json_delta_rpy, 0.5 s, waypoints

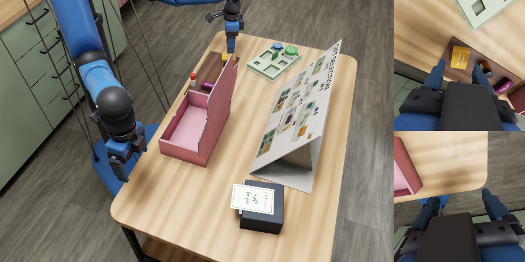R 341 -450 166, 0 0 -100, 0 -100 0, 94. L 398 231 92, 0 0 -100, 34 -94 0, 60. Base. Camera 694 -829 880, -25 58 -77, 93 37 -2

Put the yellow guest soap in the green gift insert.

{"right": {"position": {"x": 0.8, "y": 0.3, "z": -0.2}}, "left": {"position": {"x": -3.5, "y": -2.9, "z": -55.6}, "rotation": {"roll": -0.2, "pitch": 0.1, "yaw": 0.3}}, "base": {"forward": -0.1, "left": 0.0, "turn_left": 0.0}}
